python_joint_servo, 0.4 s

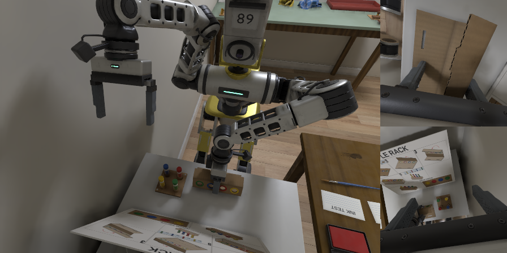R joints 159 -23 140 66 -135 -86 -24, 500 -209 385, 43 5 -90, 4 -100 -3, 110. L joints 125 8 -123 106 -71 57 -1, 403 7 22, 18 1 -98, 98 6 18, 70. Torso joints 233. Base. Camera 769 26 689, -66 -21 -72, -28 96 -2
right.servo_j([2.782, -0.394, 2.440, 1.148, -2.364, -1.506, -0.422])
right.gripper.move(0.110)
left.servo_j([2.181, 0.141, -2.150, 1.853, -1.242, 1.002, -0.021])
left.gripper.move(0.070)
torso.move(0.233)
base.move(0.000, 0.000, 0.000)

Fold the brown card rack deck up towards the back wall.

right.servo_j([2.778, -0.391, 2.440, 1.141, -2.364, -1.507, -0.420])
left.servo_j([2.271, 0.068, -2.217, 1.973, -1.411, 0.901, 0.212])
left.gripper.move(0.065)
